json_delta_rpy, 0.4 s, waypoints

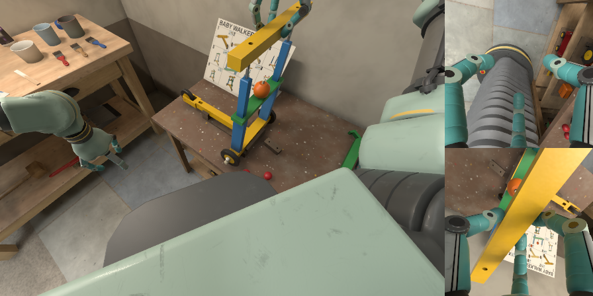R 449 -290 464, -1 -1 -100, 86 50 -2, 34, tips 0 -30 146, 18 14 144, -18 14 145. L 452 218 148, 0 -1 -100, 94 -33 0, 70, tips 0 43 147, 37 -21 146, -36 -21 147. Base. Camera 90 -25 648, 48 -19 -86, -37 -93 0

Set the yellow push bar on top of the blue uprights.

{"right": {"position": {"x": 0.4, "y": 0.3, "z": -2.9}, "rotation": {"roll": 0.1, "pitch": -0.2, "yaw": 0.1}, "grip": 0.14, "thumb": {"thumb_x": 0.0, "thumb_y": 9.6, "thumb_z": -3.0}, "index": {"index_x": -3.7, "index_y": -5.3, "index_z": -1.9}, "middle": {"middle_x": 3.8, "middle_y": -5.4, "middle_z": -1.9}}, "left": {"position": {"x": -0.4, "y": -0.3, "z": 0.4}, "thumb": {"thumb_x": 0.0, "thumb_y": 0.3, "thumb_z": 0.0}, "index": {"index_x": 0.1, "index_y": 0.1, "index_z": -0.1}, "middle": {"middle_x": -0.3, "middle_y": -0.1, "middle_z": 0.0}}, "base": {"forward": 0.1, "left": 0.1, "turn_left": 0.0}}
